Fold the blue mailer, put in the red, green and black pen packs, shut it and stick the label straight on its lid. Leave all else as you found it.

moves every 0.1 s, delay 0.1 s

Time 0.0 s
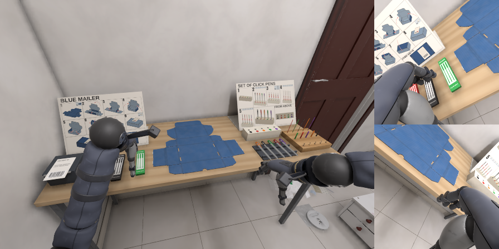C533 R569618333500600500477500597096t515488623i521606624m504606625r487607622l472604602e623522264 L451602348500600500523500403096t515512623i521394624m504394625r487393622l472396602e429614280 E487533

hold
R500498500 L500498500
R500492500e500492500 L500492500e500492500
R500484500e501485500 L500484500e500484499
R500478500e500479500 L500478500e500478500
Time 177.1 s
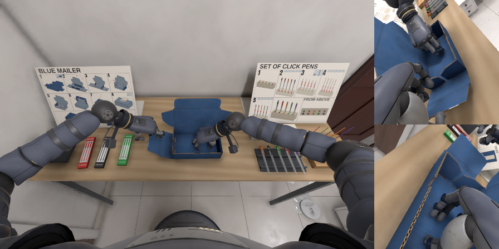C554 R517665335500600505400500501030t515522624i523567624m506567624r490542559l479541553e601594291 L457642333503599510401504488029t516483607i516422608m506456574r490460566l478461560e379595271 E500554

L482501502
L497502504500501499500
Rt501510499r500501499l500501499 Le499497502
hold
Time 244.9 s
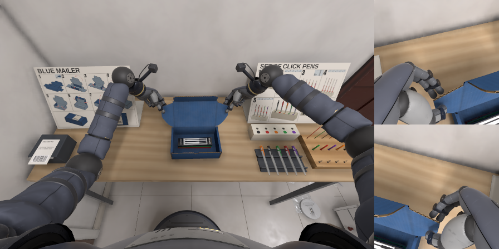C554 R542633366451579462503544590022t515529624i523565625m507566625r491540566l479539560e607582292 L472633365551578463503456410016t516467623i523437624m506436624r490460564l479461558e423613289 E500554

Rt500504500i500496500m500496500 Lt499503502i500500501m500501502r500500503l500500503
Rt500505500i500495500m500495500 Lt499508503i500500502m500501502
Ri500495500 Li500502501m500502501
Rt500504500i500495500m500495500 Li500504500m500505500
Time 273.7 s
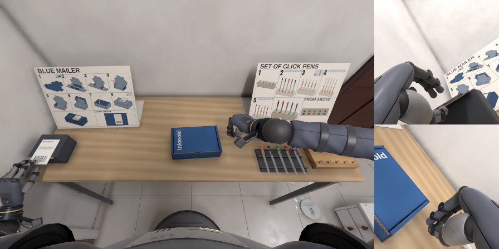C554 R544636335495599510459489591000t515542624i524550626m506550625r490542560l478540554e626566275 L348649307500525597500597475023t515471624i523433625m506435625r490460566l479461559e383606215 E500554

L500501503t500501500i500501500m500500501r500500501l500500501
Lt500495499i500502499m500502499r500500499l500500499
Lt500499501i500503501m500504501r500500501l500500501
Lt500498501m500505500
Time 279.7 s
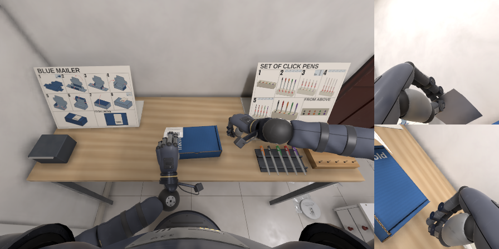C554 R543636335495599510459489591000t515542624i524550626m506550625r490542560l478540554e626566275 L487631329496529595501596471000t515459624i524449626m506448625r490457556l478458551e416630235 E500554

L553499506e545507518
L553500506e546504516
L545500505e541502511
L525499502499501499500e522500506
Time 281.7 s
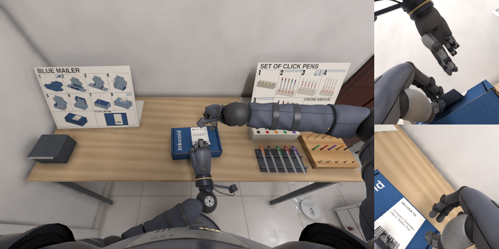C554 R521636347499600502471497596023t515528625i524566625m506566625r490541565l479539560e606571298 L514647329493547588504588453000t515459624i524449626m506448625r490457556l478458551e447634238 E500554

R478505509498504499500
R482511504
R490516499500501500500
R497519494500501500500e495509500
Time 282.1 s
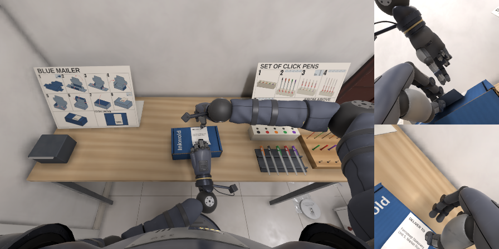C554 R512639350500600500476500597023t515528625i524566626m506566625r490540566l479539560e596574304 L514647329493547588504588453000t515459624i524449626m506448625r490457556l478458551e447634238 E500554

R501520492
R501519492
R500515495
R500510498
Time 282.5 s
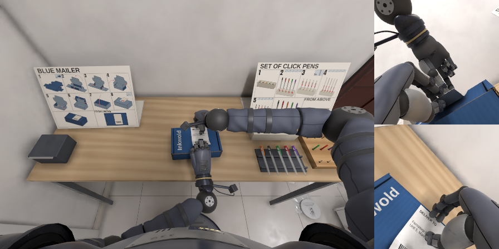C554 R512647347500600500477500597023t515528625i524566626m506566625r490540566l479539560e594578304 L514647329493547588504588453000t515459624i524449626m506448625r490457556l478458551e446634238 E500554

R500509499
R500508499
hold
R501508499
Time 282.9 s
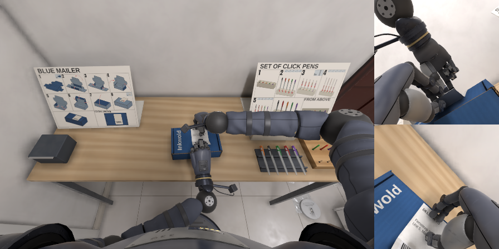C554 R512649347499600500477500597023t515528624i524566626m506566625r490540566l479539560e594580303 L514647329493547588504588453000t515460624i524449626m506449625r490457556l478458551e446634238 E500554

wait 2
L500498500t501493498i499504499m500503499
L500496500t500501500i500501500m500501500
L500496500t500502500i500498500m500498500
L500496499t500502499i500496500m500497499
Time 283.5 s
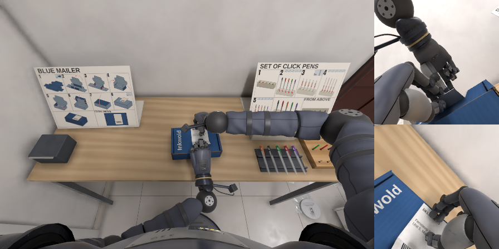C554 R512649347499600500477500597023t514528624i524566625m506566625r490540566l479539560e594580303 L513647329493547588504588453000t516461624i524449626m507449626r490457556l478458551e446634238 E500554

Rt501501500 L500498495t500502499i500494500m500495500
L501499492t500504499i500490500m500492500r500501502l500501501
L501498489t499502499i500491499r500503503l501502505
L501498487t499501499r500502506l500501504
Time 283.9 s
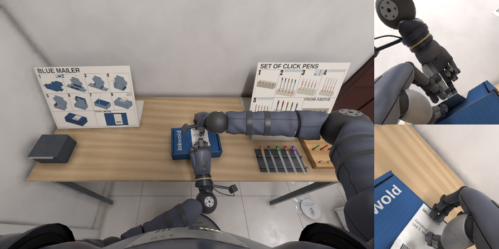C554 R512649347499600500477500597023t515527624i524565625m506566625r490540566l479539560e594580303 L513646328492547588504588453009t516469625i524446626m506444625r490457556l478458551e446634237 E500554

Rt501502500 L502499487r500501504l501502504
Rt500505500 L502499489l500501504
Rt499506499 L502499492t499497499r500500502l501501504
Rt499506499 Lr500500502
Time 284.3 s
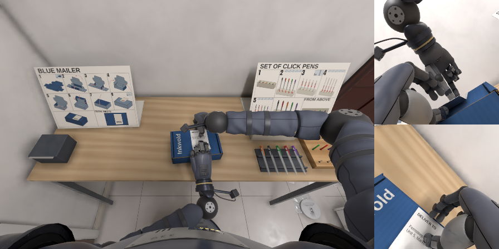C554 R512649347499600499477501597026t517525625i524565625m506566625r490540566l479539560e594580303 L514646324492546588504589454018t516472625i524439625m506439625r490460561l479461556e446634235 E500554

Rt499507499 Lt498496499r500500502
Rt498507499 Lt499496499r500500502l500500501
R501506500t498507499 Lt499495499r500500502
R500501495501498499500t498508499 Lr500500502
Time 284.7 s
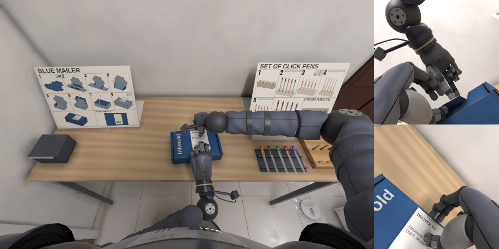C554 R512649347499600499477501597025t516525625i524565625m506566625r490540566l479539560e594580303 L514646324492546588504589454016t515470624i524439625m506439625r490460564l479461559e446634235 E500554

R499496489501497499500 Lt499496499
R500497484501498500500t499504499
R501502482t500497500e505501496
R501508488t500495501 L500500499t501500500
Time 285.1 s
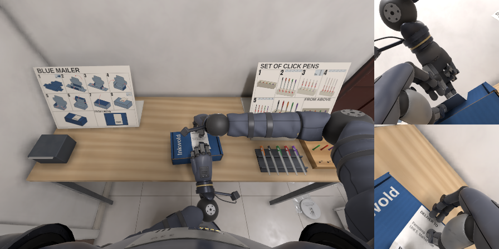C555 R511648342500600499474501597018t515533624i524566626m506566625r490540566l479539560e595580302 L514646323493547588504588453013t514467624i524439625m506439625r490460566l479461559e446634233 E500554

R500511496
R500510499 Lt501501500
hold
Rt501499500 L500500497
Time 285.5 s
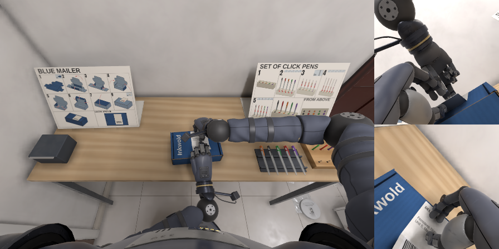C554 R511649341499600501474499597021t514529624i523564625m506565625r490540566l479539560e596581302 L514646323493547588504588453013t514467624i524439625m506439625r490460566l479461559e446634234 E500554

Ri500502501 L501500493t501501500
Rm500502501 L501499491e497501497
R501510498i501503501 L502498489
Ri501505501 L502498489t501497499
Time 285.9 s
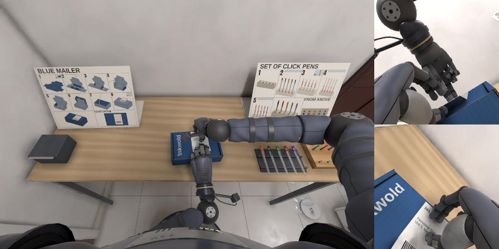C554 R511649340499600501474499597021t515527624i523563625m506564625r490540566l479539560e596581302 L514646321492547588504588453017t515471625i524439625m506439625r490460566l479461559e445634233 E500554

Rt501501500i501506501m500503501 L503498488
Ri501507502m500504502 L501499493t500497500
Rt501501500
Rt501501500i501507502
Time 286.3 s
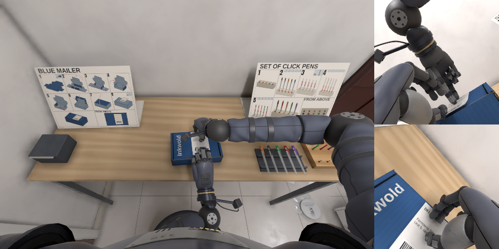C554 R511649341499600501474499597022t515527624i523563625m506565625r490540566l479539560e596581302 L515645317493547588504589454014t516468624i524439625m506439625r490460566l479461559e445634232 E500554

hold
Ri502508502m500504502
hold
Ri502509502 L499501503
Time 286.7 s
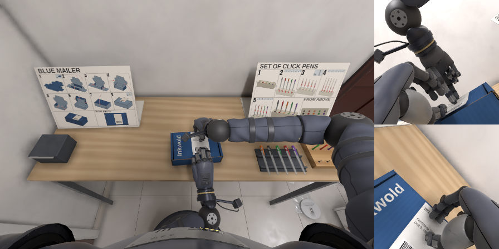C554 R511649341499600501474499597022t515527624i523563625m506565625r490540566l479539560e596581302 L515645317493547588504588454013t515467624i524439625m506439625r490460566l479461559e445634231 E500554

R501510500 L499502504
Ri502510502
Rt501501500m500504502 L500501502
hold
Ri502511502
Rt501501500m501504502 L493495500t500508500i500492500m500492500
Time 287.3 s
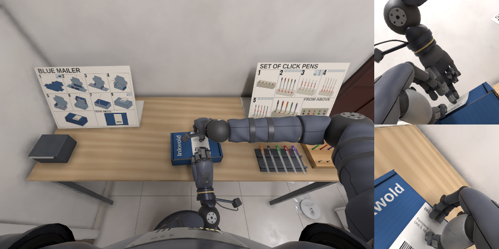C554 R511649341499600501474498597022t515528624i523564625m506565625r490540566l479539560e596581302 L514645318493547588504588454013t515467624i524439625m506439625r490460566l479461559e445634232 E500554

Ri502511502 L479484496t500509500i500491500m500491500
R501506500i502512502 L465478494m500492500
R501499499498502499500 L456480495e457495488
R501494495m500504502 L452485497e454492491
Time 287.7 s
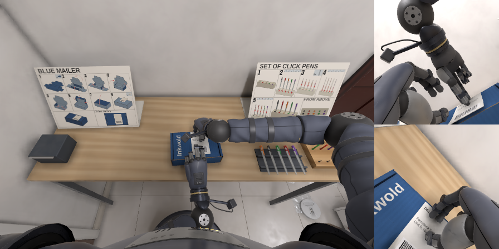C554 R511649340499600501474499597023t516528624i524566625m507566625r490540566l479539560e596581302 L506640316493547588504588453029t515475624i524431625m506431625r490460566l479461559e437634228 E500554

R501494486t499499500 L451487497e453489491
R502495477500501500500i499493499m499498499 L451487495e454486490
R502498472i498491498m499496498 L451487494e454483491
R502501476i498491499 L451487494e454480492
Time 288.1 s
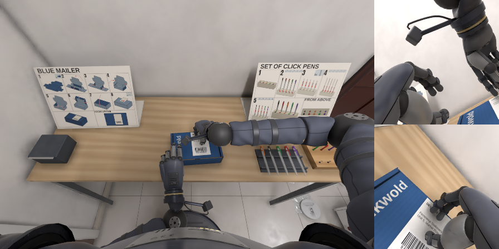C555 R512647334500600500476500597029t515528624i525574627m507570627r490540566l479539560e598581300 L486634313493547588503588453031t515476624i524430625m506430625r490460566l479461559e417629223 E500554

R501505483 L451487496e454477494
R500508489 L461490497
R500510495 L480495499
R501510498
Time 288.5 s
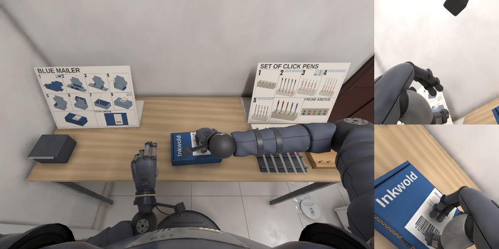C554 R513648326500600500476500597023t515528624i523566626m506566625r490540566l479539560e599583298 L466628311493547588503588453031t515476624i524430625m506430625r490460566l479461559e398620220 E500554

hold
hold
R501506499i501501500
hold
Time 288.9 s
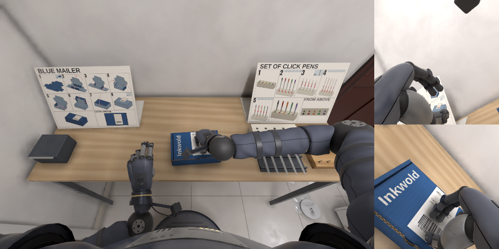C554 R512650326499600501476499597023t515528624i523565625m506566625r490540566l479539560e599584298 L465628312493547588504588453031t515476624i524430625m506430625r490460566l479461559e397619220 E500554

Ri501502500 L500500500
hold
Rm501500501 L500500499
Ri500503501m501501501 L500500499
Rt500504499i500500501m500499500l500500499
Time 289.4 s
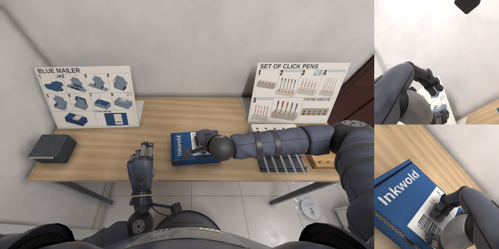C554 R513650326499600501476499597022t515528624i524565625m506566625r490540566l479539560e599585298 L465628311493547588504588453031t515476624i524430625m506430625r490460566l479461559e397619220 E500554

Rt500508498i499498500m500497499r500500497l501500497 L500500500
Rt500499500i500500501m500500501r499500500l501500500
R501504499t500494501i500504501m500504501l500500501
R503488499t500484502i500514501m500513501r500500502
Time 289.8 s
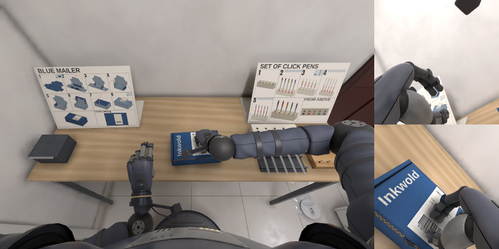C554 R513650326499600501476499597016t515533623i523565625m506564624r490540564l479539558e599584298 L465628311493547588504588453031t515476624i524430625m506430625r490460566l479461559e397619220 E500554

R507468499499499499500t500479501i501526500m500523500e509480503
R520463499502496501500i500519499m500518500e525472493
R537474497504493502500i500508499m500510499
R549485496504492502500m500501500
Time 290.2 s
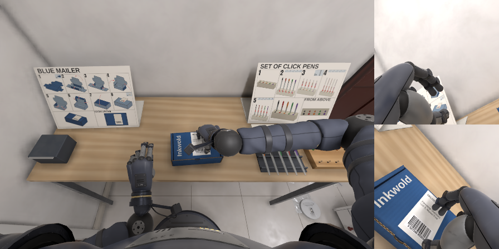C555 R517640325499600502474498597058t515512625i524586626m506584625r490540566l479539560e604578297 L465628311493547588504588453031t515476624i524430625m506430625r490460566l479461559e397619219 E500554

R553490496505492502500i500498500
R553494496505491502500
R552495496505491502500
R552494497505492502500
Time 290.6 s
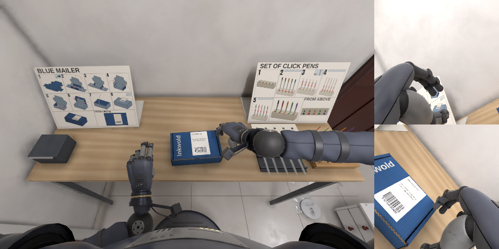C554 R537635324496600509462490592062t515508625i524586625m506585625r490540566l479539560e624568276 L465628311493547588504588453031t515476624i524430625m506430625r490460566l479461559e397619220 E500554

R551494497505492502500
R535496498504494502500
R514498499
hold
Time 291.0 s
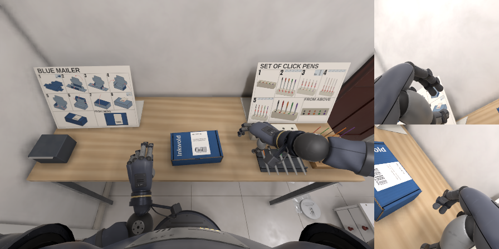C554 R557632323492598515453483586062t515508625i524586625m506585625r490540566l479539560e634559253 L465628311493547588504588453031t515476624i524430625m506430625r490460566l479461559e397619220 E500554

hold
hold
hold
hold
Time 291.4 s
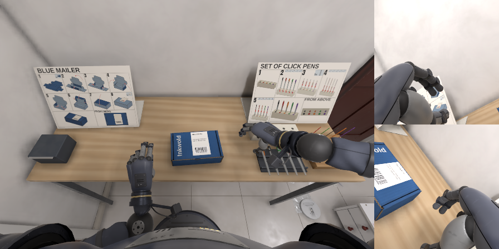C555 R558632323491598515453482586062t515508625i524586625m506585625r490540566l479539560e635558252 L465628311493547588504588453031t515476624i524430625m506430625r490460566l479461559e397619219 E500554

hold
hold
hold
hold
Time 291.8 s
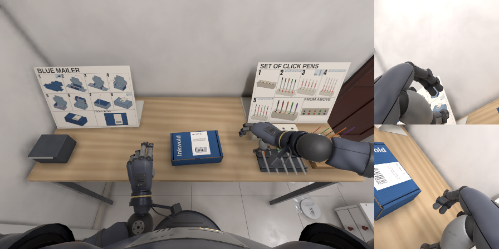C554 R558632323491598515453482586062t515508625i524586625m506585625r490540566l479539560e635558252 L465628311493547588504588453031t515476624i524430625m506430625r490460566l479461559e397619220 E500554

hold
hold
hold
hold
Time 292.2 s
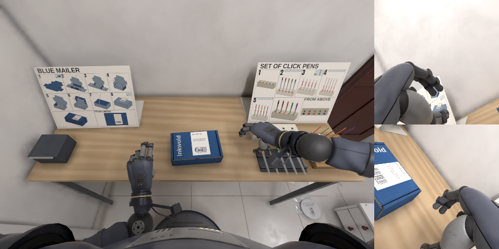C554 R558632323491598515453482586062t515508625i524586625m506585625r490540566l479539560e635558252 L465628311493547588504588453031t515476624i524430625m506430625r490460566l479461559e397619220 E500554

hold
hold
hold
hold
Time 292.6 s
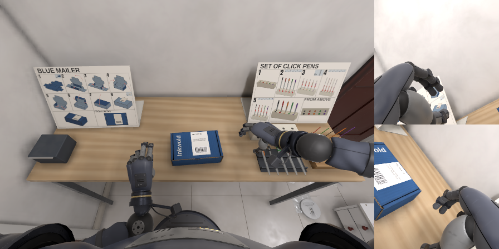C554 R558632323491598515453482586062t515508625i524586625m506585625r490540566l479539560e635558252 L465628311493547588504588453031t515476624i524430625m506430625r490460566l479461559e397619220 E500554

done
